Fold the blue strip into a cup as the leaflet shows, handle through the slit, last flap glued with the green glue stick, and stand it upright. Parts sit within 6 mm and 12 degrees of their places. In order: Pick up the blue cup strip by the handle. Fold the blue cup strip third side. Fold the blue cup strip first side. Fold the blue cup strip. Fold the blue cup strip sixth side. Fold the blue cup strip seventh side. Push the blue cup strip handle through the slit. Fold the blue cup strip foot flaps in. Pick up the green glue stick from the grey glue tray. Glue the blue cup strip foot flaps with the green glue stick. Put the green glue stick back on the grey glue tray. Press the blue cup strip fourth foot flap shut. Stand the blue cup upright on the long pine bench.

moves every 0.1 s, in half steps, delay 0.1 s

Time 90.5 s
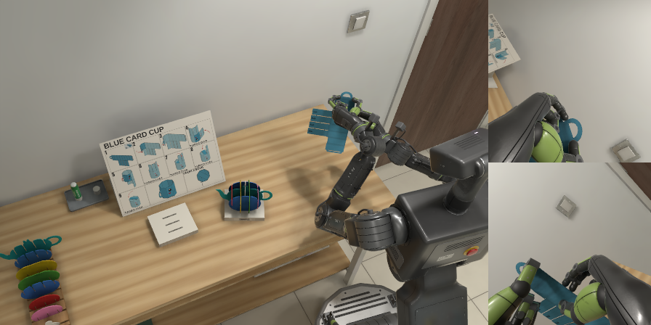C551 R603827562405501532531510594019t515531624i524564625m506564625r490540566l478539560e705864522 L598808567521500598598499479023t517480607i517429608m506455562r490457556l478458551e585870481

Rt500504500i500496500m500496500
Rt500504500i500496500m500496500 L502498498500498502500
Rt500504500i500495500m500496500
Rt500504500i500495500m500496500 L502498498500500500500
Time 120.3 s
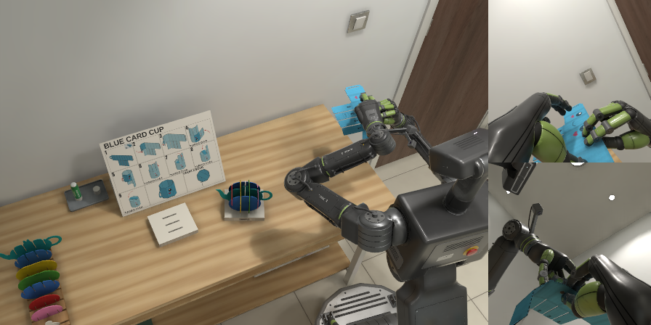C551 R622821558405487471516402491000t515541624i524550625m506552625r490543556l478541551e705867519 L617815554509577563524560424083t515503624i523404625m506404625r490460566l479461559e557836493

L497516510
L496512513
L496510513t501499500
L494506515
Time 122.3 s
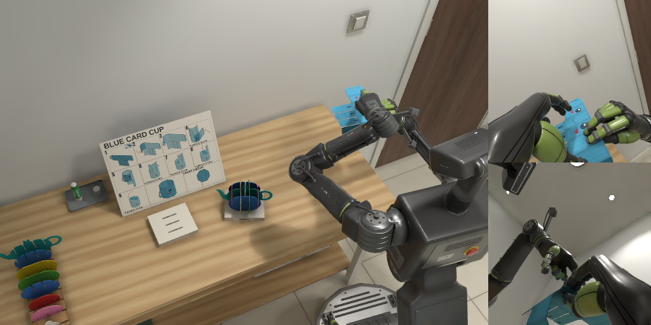C551 R622821558405487471516402491000t515541623i523551625m506551625r490543556l478541551e705867519 L618810552517591538528533410083t515502624i523404625m506404625r490460566l479461559e560826499

L496490501437502481500e495418505
Re498496500 L496496501441502480500e494428499
L496508503456502486500e493454495
L497520505473500492500e491480493
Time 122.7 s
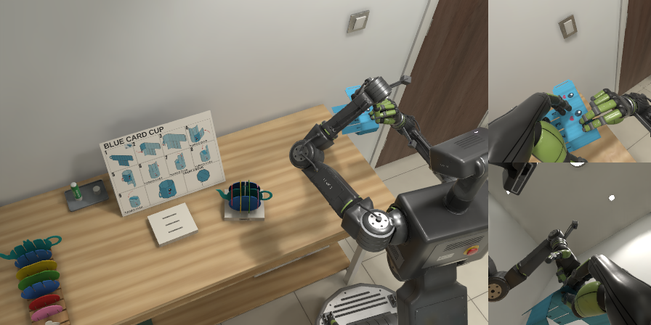C551 R622821558405487471516402491000t515541623i523551625m506551625r490543556l478541551e705867518 L617809551530595494528486405083t515502624i523404625m506404625r490460566l479461559e558808500

L499524504487500496500e491494493
L499520504e489500494
Re498498500 L498522502e489504494
L500518500e489498492
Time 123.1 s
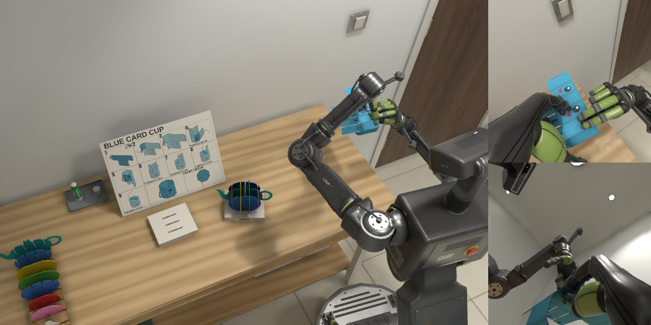C551 R622821558405487471516402491000t515541623i523551625m506551625r490543556l478541551e705867518 L617814552532594486527476407083t515502624i523404625m506404625r490460566l479461559e557806499

L502522498e489504492
L503514493e491498493
L503516490e489498492
L504516487e489502492
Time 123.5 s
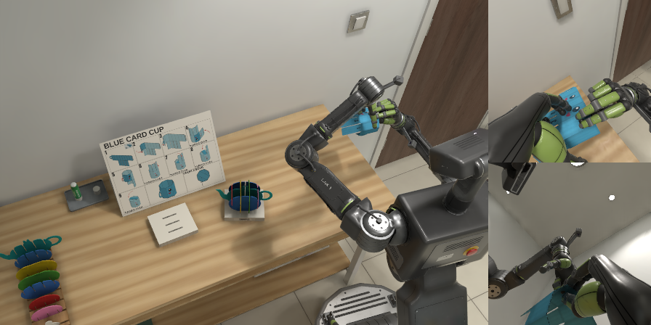C551 R622821558405487471516402491000t515541623i523551625m506551624r490543556l478541551e705868519 L617819552532594486527477407083t515502624i523404625m506404625r490460566l479461559e554805497

L506512483m500500501
L506510483
L504506487
L505502491
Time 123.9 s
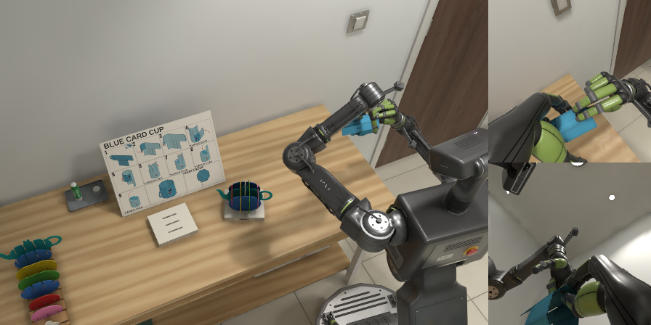C551 R622821558405487470516402491000t515541623i523551625m506551624r490543556l478541551e705868518 L618822549532594486527477407084t515502624i523404625m506403626r490460566l479461559e552806495

hold
L502498498m500501500
L499494504
L496490513
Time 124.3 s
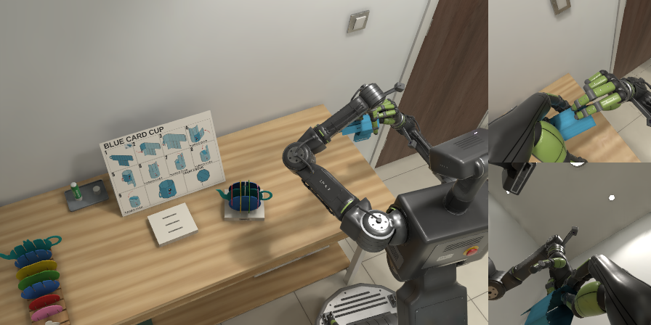C551 R622821558405487470516402491000t515541623i523551625m506551624r490543556l478541551e705868518 L618822549532594486527477407084t515502624i523404625m506403626r490460566l479461559e552806495

L495480519m500502499
L493468519m500501499
L494450513
R501496496502500502500 L497440507504498501500t500493500i500506500m500506500e508456501
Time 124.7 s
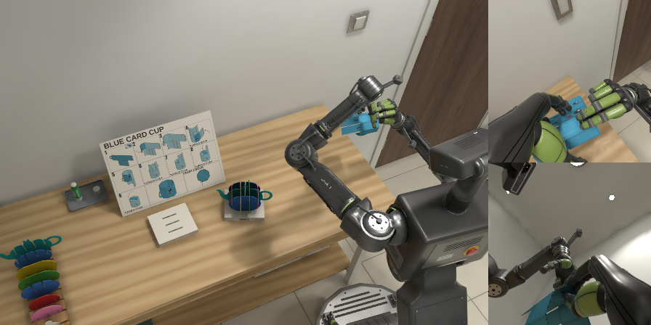C551 R622821558405487471516402491000t515541623i523551625m506551624r490543556l478541551e705868518 L617817553532594486527476407083t515502624i523404625m506405625r490460566l479461559e554804496

R504492489511500504500 L491446507522492509500t500487500i500512500m500513500e494456489
R506488483519500505500t506534480m499484490 L482458513541486518500t500487500i500512500m500512500
R505486481523500507500 L480466515548486523500t500488500i500512500m500512500
R507486481525500508500e500482516 L480468517549486529500t500489500i500512500m500512500
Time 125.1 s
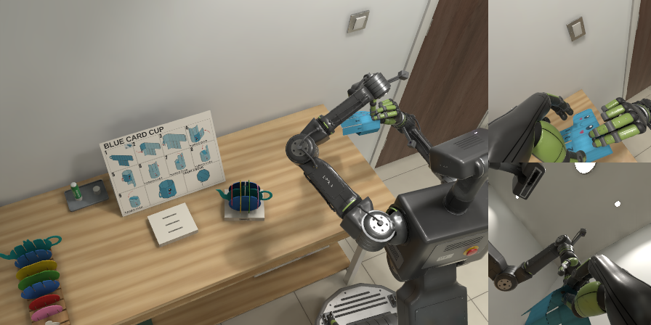C551 R623820555406487469519404481000t515541623i523551625m506551624r490543556l478541551e704867519 L614807557523597507534498406058t515490624i523416625m506417625r490460566l479461559e553796495

R507488481525500508500e509480519 L482470517545490532500t500490500i500512500m500512500
R510488482525500508500 L484472516541496534500t500491500i500512500m500511500
R510486482523498507500 L482478517538500539500t500491500i500505500m500504500
R507484481523498507500 L480484515540506539500t500498500i500504500m500504500
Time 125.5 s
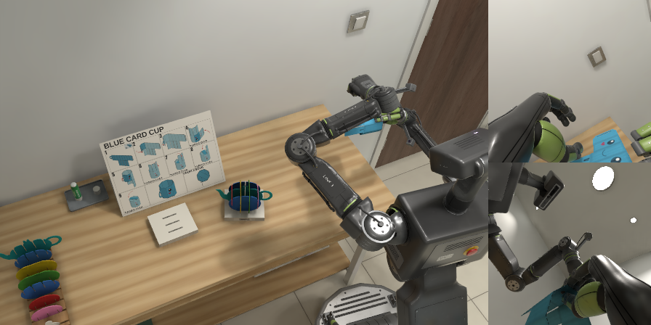C551 R625817552406487467525410464000t515541623i523551625m506551624r490543556l478541551e705864522 L609801562499592539534537414032t515478624i523431626m506431625r490460566l479461559e551792493

R505486479523500509500 L477492511540512525500t500497500i500502500
R505488479523500509500 L475502508539520506500t500497499i500503499
R505486481525498508500 L473508506540528496500t501486497i499508498m500506498r500500498l500500498
R508486483523498507500 L470514504541534490500t500496499i500503499m500502499r500501500l500499500e431574427
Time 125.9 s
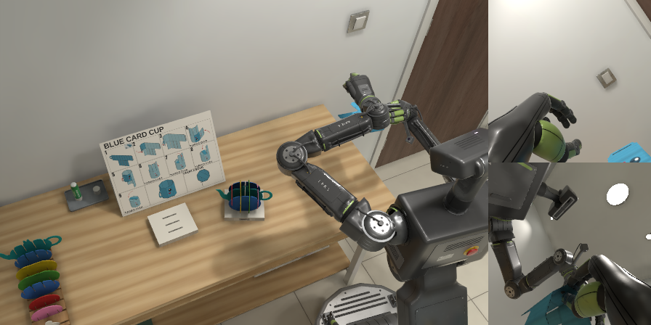C551 R626815548407488464530420448000t515541623i523551625m506551624r490543556l478541551e705861524 L604799566494575566519565427024t515473624i523434625m506434625r490460566l479461559e545796487

R504490487513500504500e499490504 L470518504540540486500t501490497i500505499m500505498r500500498l500499498e435578414
Re499500504 L470520504540546486500t499506502i501496502m500497502r500500502l500500501e447582411
L472522504540550486500i501496501r500500501e462586417
L474520504538550484500e485594440
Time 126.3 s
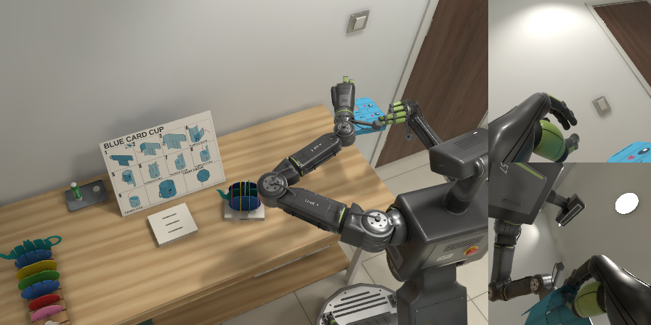C551 R627814546408488463532425442000t515541623i523551625m506551624r490543556l478541551e705860526 L598802568523552582506584445016t515468623i524437625m506436625r490460565l478461559e531813470

L479520505532550485500i500498500
L481524509527548488500
L479524511524548486500
L477524511524550482500
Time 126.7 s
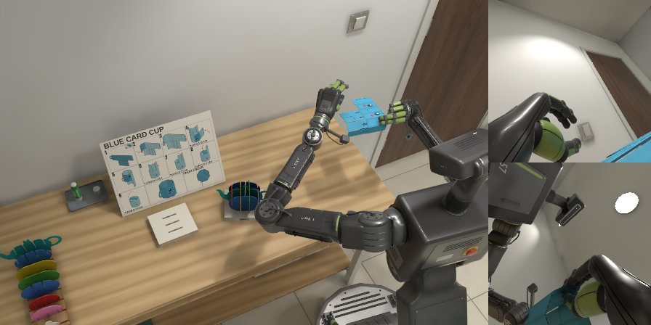C551 R626814546408488463532425442000t515541623i523551625m506551624r490543556l478541551e705860526 L595806569557529577499594465023t515472625i524434625m506434626r490460566l478461559e532835461

L477524509525552480500e574576552
L483518509527556478500
L487512508527556476500
L493512505523554478500
